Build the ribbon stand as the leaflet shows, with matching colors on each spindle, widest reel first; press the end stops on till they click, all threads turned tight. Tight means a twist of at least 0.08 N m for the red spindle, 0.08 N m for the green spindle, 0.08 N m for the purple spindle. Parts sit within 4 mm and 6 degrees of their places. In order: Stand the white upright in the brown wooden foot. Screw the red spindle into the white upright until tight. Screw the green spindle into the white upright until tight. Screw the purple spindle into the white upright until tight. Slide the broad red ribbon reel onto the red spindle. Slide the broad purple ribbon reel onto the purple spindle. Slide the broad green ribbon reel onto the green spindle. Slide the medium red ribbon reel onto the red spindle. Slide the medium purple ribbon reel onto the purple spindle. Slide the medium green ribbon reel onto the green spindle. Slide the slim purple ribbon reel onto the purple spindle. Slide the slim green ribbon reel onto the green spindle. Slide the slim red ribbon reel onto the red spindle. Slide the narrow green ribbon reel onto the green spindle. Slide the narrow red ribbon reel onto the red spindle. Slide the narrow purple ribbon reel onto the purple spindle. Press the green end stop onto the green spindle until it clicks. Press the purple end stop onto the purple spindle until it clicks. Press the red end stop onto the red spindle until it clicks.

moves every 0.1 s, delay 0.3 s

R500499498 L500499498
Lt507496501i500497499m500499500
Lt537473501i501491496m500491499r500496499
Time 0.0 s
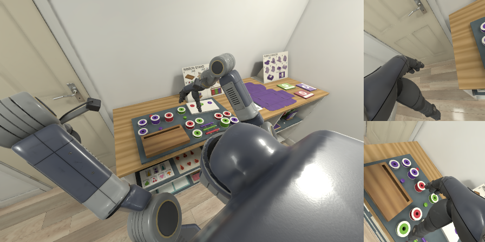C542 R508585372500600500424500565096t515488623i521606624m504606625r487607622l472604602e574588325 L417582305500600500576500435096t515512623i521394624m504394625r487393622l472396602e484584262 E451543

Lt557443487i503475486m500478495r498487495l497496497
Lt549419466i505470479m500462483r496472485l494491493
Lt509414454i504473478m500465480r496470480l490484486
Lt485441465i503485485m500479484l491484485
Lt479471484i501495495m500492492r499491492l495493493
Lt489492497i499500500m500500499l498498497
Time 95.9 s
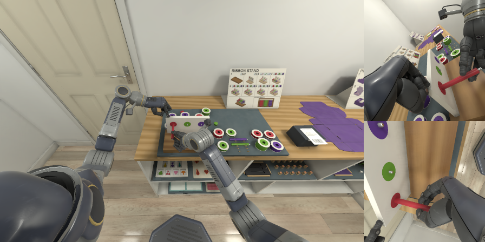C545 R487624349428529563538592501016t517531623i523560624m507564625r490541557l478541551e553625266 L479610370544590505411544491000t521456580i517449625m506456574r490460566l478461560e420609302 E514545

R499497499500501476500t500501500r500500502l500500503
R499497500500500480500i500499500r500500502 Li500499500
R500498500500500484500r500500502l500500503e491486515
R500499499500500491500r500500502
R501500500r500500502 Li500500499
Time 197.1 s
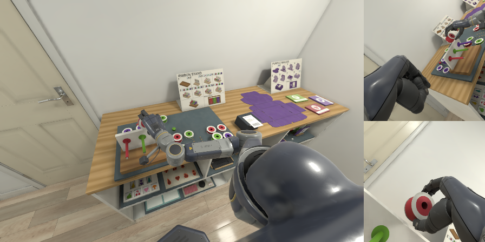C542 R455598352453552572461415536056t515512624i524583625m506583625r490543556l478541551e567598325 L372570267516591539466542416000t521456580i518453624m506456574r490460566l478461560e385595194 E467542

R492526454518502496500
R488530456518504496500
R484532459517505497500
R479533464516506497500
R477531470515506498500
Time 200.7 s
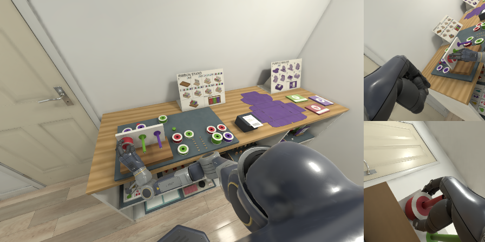C542 R429625341466501594454413484057t514511624i524583625m506583625r490543556l478541551e532620313 L372570267516591539466542416000t521456580i518453624m506456574r490460566l478461560e385595194 E467542

Rt501497500i500504500m500504500
Rt501491500i500509500m500509500r500498504l500500503
R502499498l500499503
R504499491500500499500r500498507l501498506
R507499482501500498500t500498500r500500504l500499503
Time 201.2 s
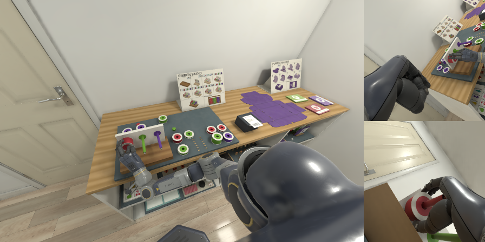C542 R429626341466500594455412483066t515507624i524588625m506588625r490543556l478541551e531620313 L372570267516591539466542416000t521456580i518453624m506456574r490460566l478461560e385595194 E467542

R512499470r500500504l500500503
R515499460l500500502
R517499455r500500502
R517499455500500500500l501500501
R514499464r500499501l501500501
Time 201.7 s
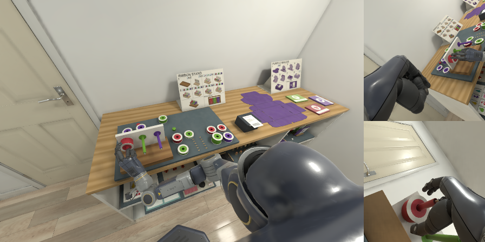C542 R432625333465500594453413483080t515500624i524594625m506594625r490541563l478540557e534622311 L372570267516591539466542416000t521456580i518453624m506456574r490460566l478461560e385595194 E467542

R510498477499500500500i500499500r500499501
R506490497495500498500t500505501i499497501m500497500
R502480515490500496500t500502500i500498500m500498500l500500501
R501474526486500494500t500506500i500497500m500497500l500499500
R501471531484500493500t500511500i500494500m500495500r500500497l500500498
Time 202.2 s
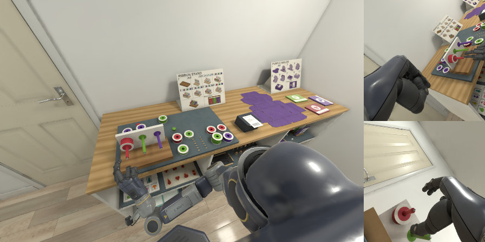C542 R440625313465502594452413484079t515500624i524593625m506594625r490540566l479539559e539626306 L372570267516591539466542416000t521456580i518453624m506456574r490460566l478461560e385595194 E467542

R500470532484501493500t500499500i500501500m500501500r500500501l500500501
R498471533484501493500m500502500r500500501l500500501
R497474533483500493500
R497476534483501493500e489492513
R496478536484501493500e483485521
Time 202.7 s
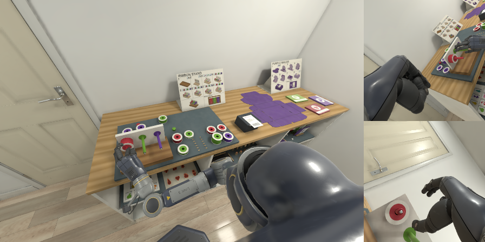C542 R439613327468529590443418506066t515509625i524588626m506589625r490540564l479539558e544623309 L372570267516591539466542416000t521456580i518453624m506456574r490460566l478461560e385595194 E467542

R494481537484501493500e481480526
R494485537483502493500e480476527
R494488536483502493500e480473526
R493493536483502494500e483473523
R493498537483503494500
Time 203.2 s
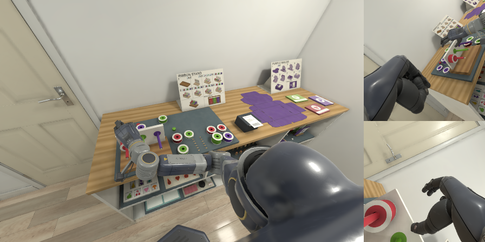C542 R436601348478563575431435534075t515503625i524592626m506592625r490540566l479539560e536614321 L372570267516591539467542416000t521456580i518453624m506456574r490460566l478461560e385595194 E467542

R494503537483503494500
R494508535483502495500
R495514534483501496500
R496520533482501496500
R498526532482501497500
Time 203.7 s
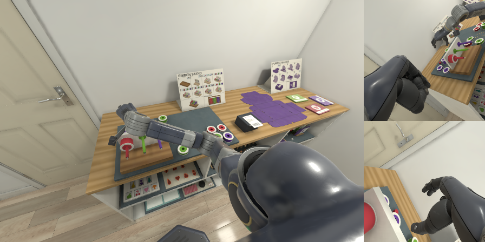C542 R433600365490584553427457553075t515503625i524592626m506592625r490540566l479539560e528603329 L372570266516591539466542416000t521456580i518453624m506456574r490460566l478461560e385595194 E467542

R499530530482500498500
R501534528483500498500
R503535525484499498500
R504530519487499498500
R504522513491499499500
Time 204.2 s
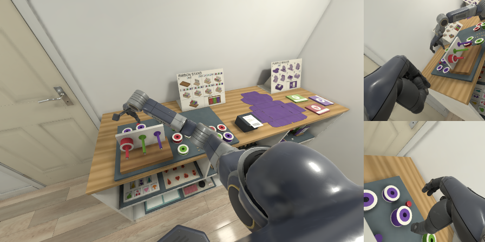C542 R430612382497598522425484564075t515502625i524592626m506592625r490540566l479539560e521595332 L372570266516591539466542416000t521456580i518453624m506456574r490460566l478461560e385595194 E467542

R502512506495500500500
hold
hold
hold
R502512500501500500500e502502500
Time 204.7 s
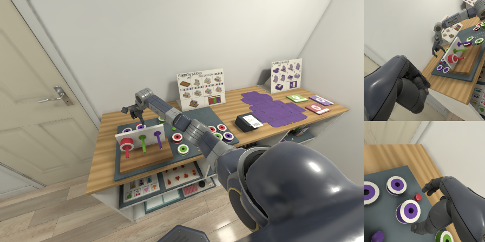C542 R430626391500600499424501565075t515502625i524592626m506592625r490540566l479539560e515591332 L372570266516591539466542416000t521456580i518453624m506456574r490460566l478461560e385595194 E467542

R502525501
R503532501
R502532500t500502500i500497500m500496500
R502526500t500503500i500496500m500495500
R502517499i500496500m500495500
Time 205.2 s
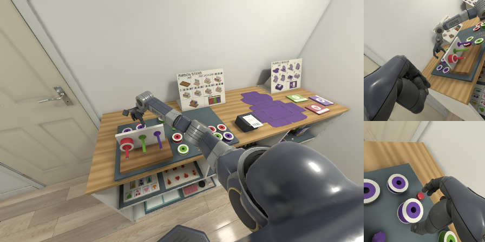C542 R431633391500600500424500565075t515502625i524592626m506592625r490540566l479539560e516594331 L372570266516591539466542416000t521456580i518453624m506456574r490460566l478461560e385595194 E467542

R502508499t500503500i500496500m500495500
R501502500t500503500i500496500m500495500
Rt500503500i500495500m500495500
Rt500503500i500495500m500495500
Rt500503500i500495500m500495500
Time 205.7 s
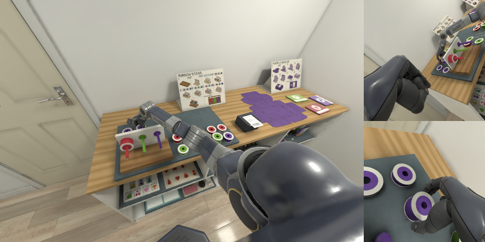C542 R431644391500600500424500565065t515506625i524586626m506585625r490540566l479539560e515596329 L372570266516591539466542416000t521456580i518453624m506456574r490460566l478461560e385595194 E467542

Rt500499500i500495500m500499500
Rt500503500i500499500m500498500
Rt500513499i499496499m500495498r500500498l500500498
R502498499t501521498i499493499m500491498r500500497l501500497
R502487499502500501500t501521498i499491499m500491498r500500497
R502473498505499503500t501522498i499489499m500488498r500500497l501501497
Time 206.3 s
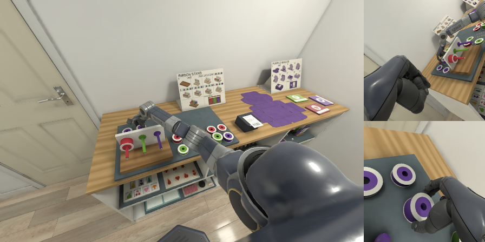C542 R431644391500600500424500565059t515507625i524581626m506580626r490540566l478539560e515596329 L372570266516591539466542416000t521456580i518453624m506456574r490460566l478461560e385595194 E467542

R502460497509499505500i499488499r500500497
R503452497513500506500r500500497l500500498
R503448496516500505500t501522497i499489499r500500497l500500498e516498505
R502447496516500505500
R501449497515500505500r500501497l500501498
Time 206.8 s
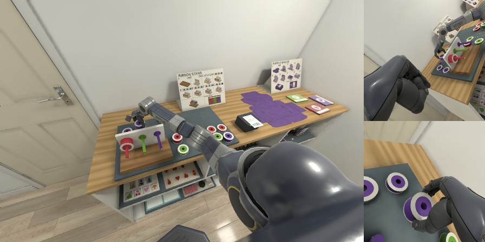C542 R431627391493599514424486564056t515509625i524580625m506579625r490540561l479540555e521598330 L372570266516591539466542416000t521456580i518453624m506456574r490460566l478461560e385595194 E467542

R501455497514501504500
R501465498511501503500
R501476499507500502500r499501499l500501499
R501488499504500501500
R502496499
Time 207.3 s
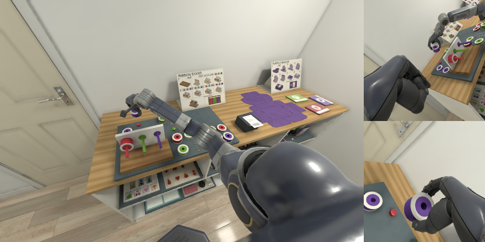C542 R431602390486590540427463557056t515509625i524580625m506579625r490541557l479541552e526597332 L372570266516591539466542416000t521456580i518453624m506456574r490460566l478461560e385595194 E467542

Rr500502499
hold
hold
B493495501
R501499500 B480486502
B468478503
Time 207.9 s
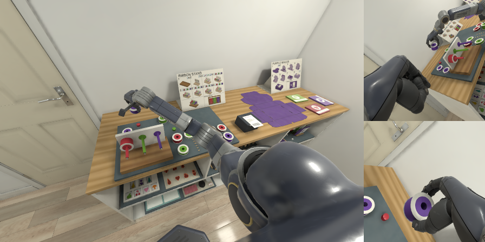C542 R431599390485589543427460556056t515509625i524580625m506579625r490543556l478541551e526596333 L372570266516591539466542416000t521456580i518453624m506456574r490460566l478461560e385595194 E467542

B460473503
B456470504
B458470504
B464475504
B474482502
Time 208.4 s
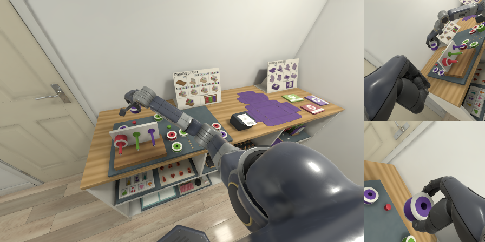C542 R432599390485589543427461556056t515509625i524580625m506579625r490543556l478541551e528596332 L374570266516591539466542416000t521456580i518453624m506456574r490460566l478461560e386595193 E467542

B488491501
hold
hold
hold
hold
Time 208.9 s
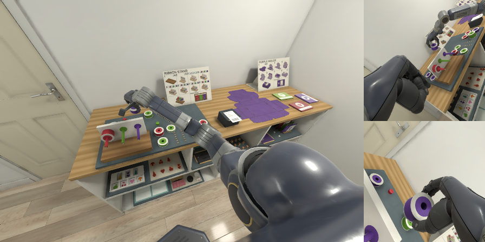C542 R430599391485589543427460556056t515509625i524580625m506579625r490543556l478541551e524596334 L372569267516591539466542416000t521456580i518453624m506456574r490460566l478461560e383595195 E467542

hold
hold
hold
hold
hold
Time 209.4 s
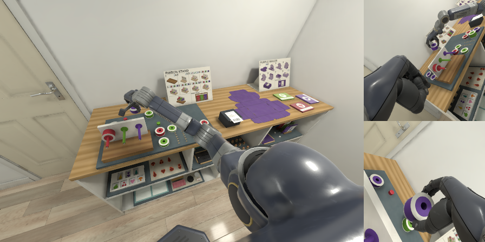C542 R431599391485589543427460556056t515509625i524580625m506579625r490543556l478541551e526596333 L372570266516591539466542416000t521456580i518453624m506456574r490460566l478461560e385595194 E467542

R503496486504502500500
R506493472508504499500
R508495461512504499500
R510498455516503501500
R511501455518502503500e513528481
